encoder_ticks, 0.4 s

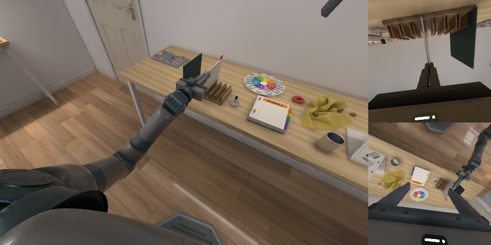R joints 123 41 -75 98 -68 104 -116, 555 -199 435, 27 18 -94, -3 98 18, 128. L joints 27 18 -25 119 -1 -48 27, 746 121 147, 96 -27 -1, 27 96 0, 3. Torso joints 588. Base. Head 19 49. Camera 129 25 510, 62 21 -76, 32 -95 0
3446,2518,1195,3158,1277,3232,732,128,2352,2250,1761,3399,2035,1497,2354,3,588,0,0,2048,2263,2605

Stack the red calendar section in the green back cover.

3446,2518,1195,3159,1277,3232,733,128,2442,2252,1737,3457,2063,1368,2337,0,588,0,0,2048,2263,2605
